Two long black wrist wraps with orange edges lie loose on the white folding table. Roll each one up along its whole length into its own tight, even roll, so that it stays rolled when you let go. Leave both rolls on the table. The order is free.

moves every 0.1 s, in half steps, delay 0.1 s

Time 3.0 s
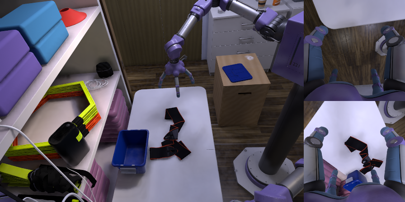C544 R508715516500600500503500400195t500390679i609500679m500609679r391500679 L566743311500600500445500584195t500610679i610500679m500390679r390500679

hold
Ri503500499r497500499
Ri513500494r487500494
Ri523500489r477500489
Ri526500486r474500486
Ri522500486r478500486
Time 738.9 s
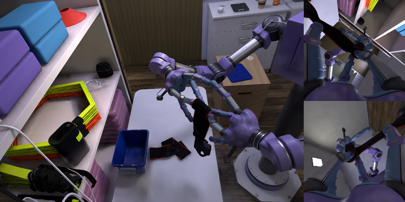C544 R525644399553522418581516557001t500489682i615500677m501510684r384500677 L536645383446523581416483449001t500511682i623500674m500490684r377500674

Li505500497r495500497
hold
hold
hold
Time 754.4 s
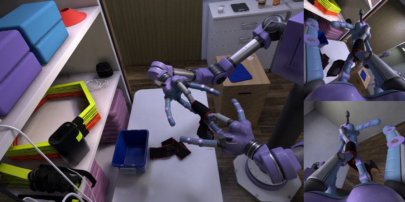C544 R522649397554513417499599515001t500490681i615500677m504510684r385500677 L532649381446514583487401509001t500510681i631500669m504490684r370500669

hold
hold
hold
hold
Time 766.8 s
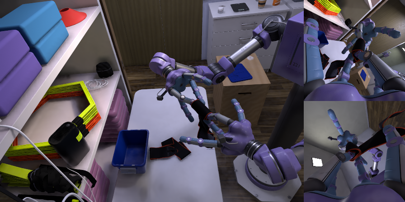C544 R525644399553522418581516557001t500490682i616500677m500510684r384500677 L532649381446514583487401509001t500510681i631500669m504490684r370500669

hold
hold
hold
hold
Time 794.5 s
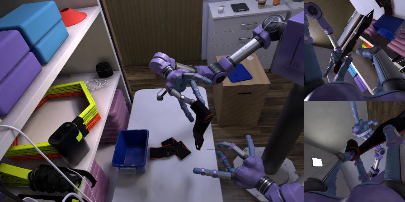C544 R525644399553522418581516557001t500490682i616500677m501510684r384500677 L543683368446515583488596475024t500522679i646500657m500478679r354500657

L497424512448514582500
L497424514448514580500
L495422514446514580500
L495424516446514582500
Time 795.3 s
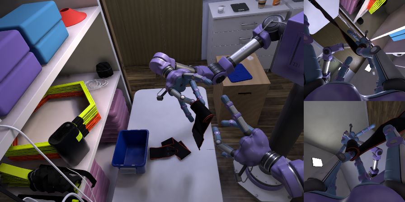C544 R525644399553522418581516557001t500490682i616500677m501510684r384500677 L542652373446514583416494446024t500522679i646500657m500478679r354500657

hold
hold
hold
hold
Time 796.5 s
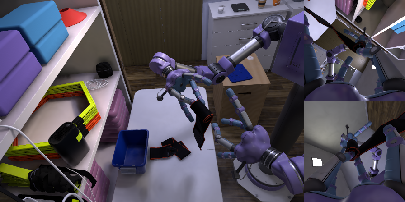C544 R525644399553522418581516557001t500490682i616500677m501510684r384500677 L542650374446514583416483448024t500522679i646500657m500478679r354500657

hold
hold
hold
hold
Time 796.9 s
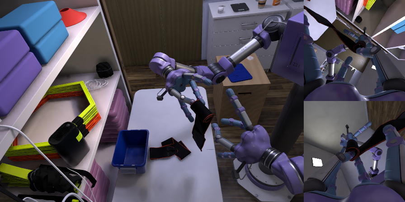C544 R525644399553522418581516557001t500490682i616500677m501510684r384500677 L542650374446514583416483448024t500522679i646500657m500478679r354500657

hold
hold
hold
hold
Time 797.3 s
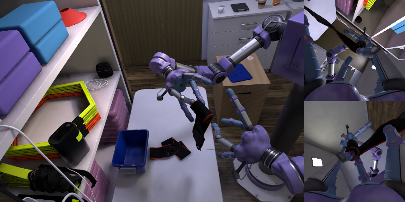C544 R525644399553522418581516557001t500490682i616500677m501510684r384500677 L542650374446514583416483448024t500522679i646500657m500478679r354500657

hold
hold
hold
hold
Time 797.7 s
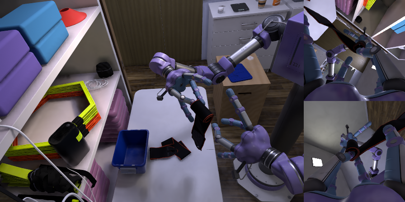C544 R525644399553522418581516557001t500490682i616500677m501510684r384500677 L542650374446514583416483448024t500522679i646500657m500478679r354500657

hold
hold
hold
hold
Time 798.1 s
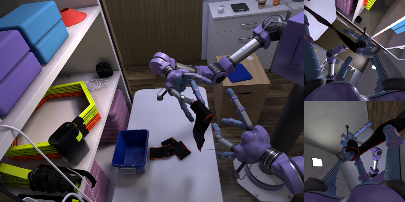C544 R525644399553522418581516557001t500490682i616500677m501510684r384500677 L542650374446514583416483448024t500522679i646500657m500478679r354500657

hold
hold
hold
hold
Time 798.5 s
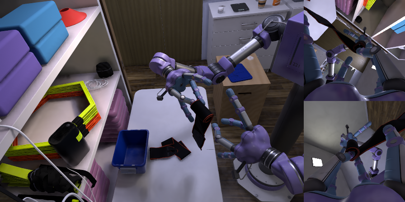C544 R525644399553522418581516557001t500490682i616500677m501510684r384500677 L542650374446514583416483448024t500522679i646500657m500478679r354500657

hold
hold
hold
hold
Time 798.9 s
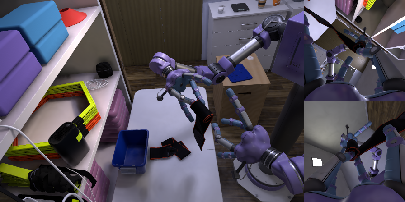C544 R525644399553522418581516557001t500490682i616500677m501510684r384500677 L542650374446514583416483448024t500522679i646500657m500478679r354500657

hold
hold
hold
hold
L491502517
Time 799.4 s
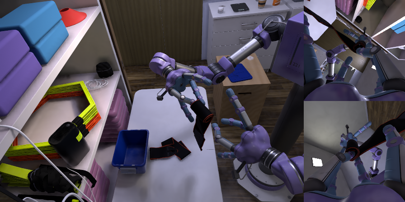C544 R525644399553522418581516557001t500490682i616500677m501510684r384500677 L542650374446514583416483448024t500522679i646500657m500478679r354500657

L485504533498500498500
L481502538496500496500
L480498532496500496500
L482494527496500498500
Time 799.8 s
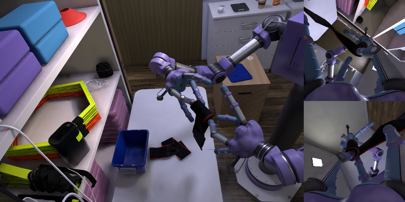C544 R525644399553522418581516557001t500490682i616500677m501510684r384500677 L539650380446517583416483449024t500522679i646500657m500478679r354500657

L484494525496500498500
L489488519494498496500
L495482512494498494500
L501478508
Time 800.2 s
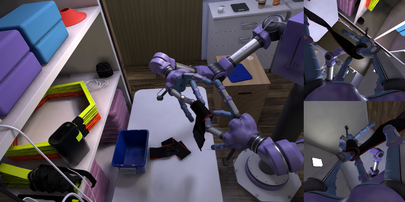C544 R525644399553522418581516557001t500490682i616500677m501510684r384500677 L536649384446521582416483449024t500522679i646500657m500478679r354500658

L502480504498500500500t500495500m500505500
L502486502
Lt500495500m500505500
Lt500495500m500506500
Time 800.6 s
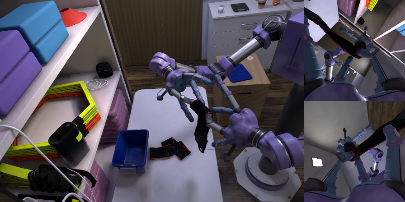C544 R525644399553522418581516557001t500490682i616500677m501510684r384500677 L536645385446522581416483449016t500518679i646500657m500482679r354500657

Lt500495500m500505500
Lt500495500m500506500
Lt500494500m500506500
Lt500494500m500506500
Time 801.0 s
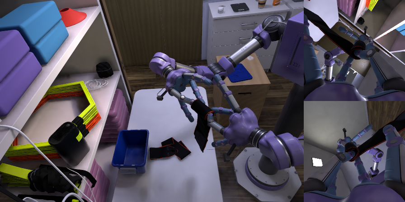C544 R525644399553522418581516557001t500490682i616500677m501510684r384500677 L536645385446522581416483449005t500512679i646500657m500487680r354500657

Lt500494499m500507500
Lt500492499m500510500
Lt500494497i499500501m500509496
Lt500489495i496500504m500515492r504500503
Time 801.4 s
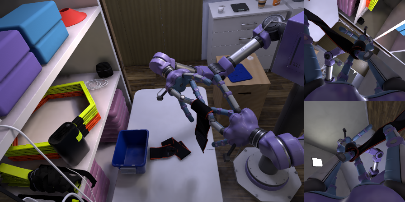C544 R525644399553522418581516557001t500490682i616500677m501510684r384500677 L536645385446522581416483449003t500510682i646500657m500488684r354500657

Lt500485492i492500506m500521490r507500506
L500500498i492500506m500521491r508500506
L500498496t500487493i492500506r508500506
L500498496i492500506m500520490r508500506
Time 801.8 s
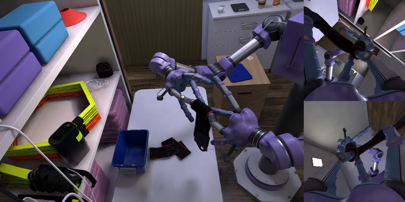C544 R525644399553522418581516557001t500490682i616500677m501510684r384500677 L536645385446522581416483449001t500511682i638500663m500490684r361500663

L500498496t500485492i492500505r508500505
Li492500505r508500505
L498498496i492500505r508500505
Li492500505r508500505
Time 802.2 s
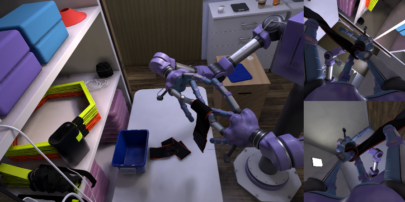C544 R525644399553522418581516557001t500490682i616500677m501510684r384500677 L536645384446522581416483449001t500511682i629500670m500490684r371500670

L498500498i492500505r508500505
Lt500486493i491500504m500518491r509500505
Lt500488494i495500502m500514493r507500503
Li501500500m500516493r504500502
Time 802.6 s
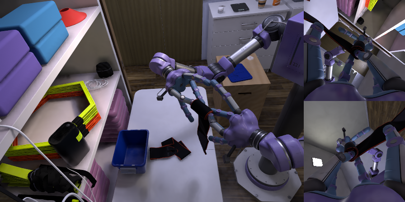C544 R525644399553522418581516557001t500490682i616500677m501510684r386500678 L536644384446522581416483449001t500511682i620500675m500490684r375500673

Lt500487493i503500499m500517492
L500500500498500498500i501500500m500518491r504500502
Li498500501r505500503
Lt500486493i497500501m500518491r507500503
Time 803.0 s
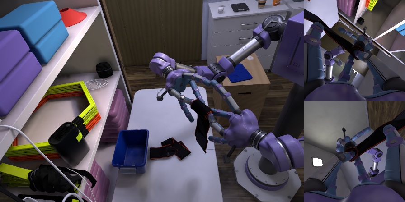C544 R525644399553522418581516557001t500490682i616500677m501510684r387500678 L536644384446522582416483449002t500511682i620500675m500489684r376499673

Li496500501
Li497500501m500520491r507501503
Lt500486492m500521490
hold
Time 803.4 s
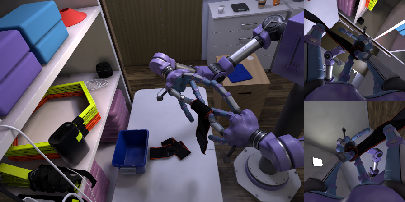C544 R525644399553522418581516557001t500490682i616500677m501510684r387500678 L536644384447522582416483449002t500510682i616500676m500489684r378499674

Lt500485492r506500503
Li499500501
hold
hold
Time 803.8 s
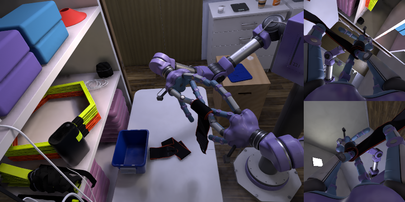C544 R525644399553522418581516557001t500490682i616500677m501510684r387500678 L536644384447522582416483449001t500511682i616500677m500490684r378500674

hold
hold
hold
hold
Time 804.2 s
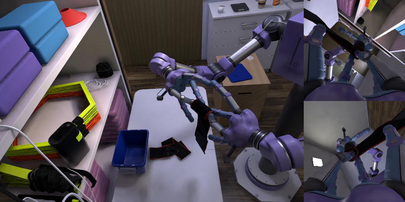C544 R525644399553522418581516557001t500490682i616500677m501510684r387500678 L536644384447522582416483449001t500511682i615500677m500490684r378499674

hold
hold
hold
hold
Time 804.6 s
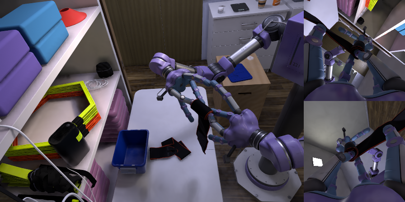C544 R525644399553522418581516557001t500490682i616500677m501510684r388500678 L536644384447522582416483449001t500511682i615500677m500490684r378499674

hold
hold
hold
hold
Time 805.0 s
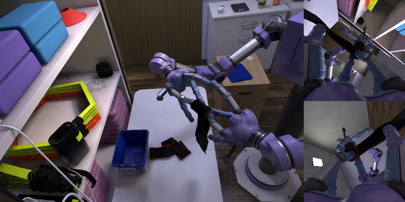C544 R525644399553522418581516557001t500490682i616500677m501510684r388500678 L536644384447522582416483449001t500511682i615500677m500490684r378499674

hold
hold
hold
hold
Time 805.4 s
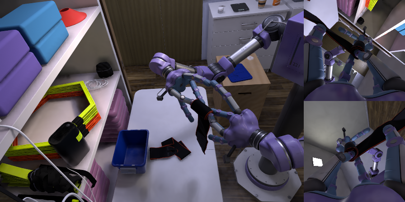C544 R525644399553522418581516557001t500490682i616500677m501510684r388500678 L536644384447522582416483449001t500511682i615500677m500490684r378499674

hold
hold
hold
hold
